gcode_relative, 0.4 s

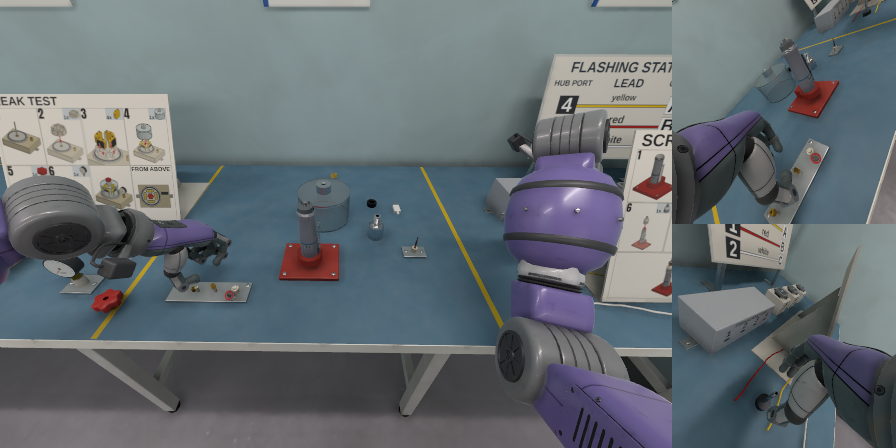R 575 -414 86, 0 0 -100, 17 -99 0, 54, tips 15 13 124, 24 81 125, 6 81 125, -10 40 66. L 498 230 54, 0 0 -100, -86 51 0, 18, tips 17 -24 106, 17 -69 108, 6 -44 73, -10 -41 66. Base. Head 0 40. Camera 202 0 419, 77 0 -64, 0 -100 0

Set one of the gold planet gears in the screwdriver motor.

T1 G91 G1 X0.0 Y0.0 Z0.0 A0.0 B0.0 C0.0 S54.2
T2 G91 G1 X-0.1 Y0.1 Z-4.2 A0.0 B0.0 C0.0 S11.5
T2 M100 (thumb) 0.1 -4.4 1.1
T2 M100 (index) 0.0 2.3 0.8
T2 M100 (middle) 0.0 0.0 2.0
T2 M100 (ring) 0.0 1.0 2.0
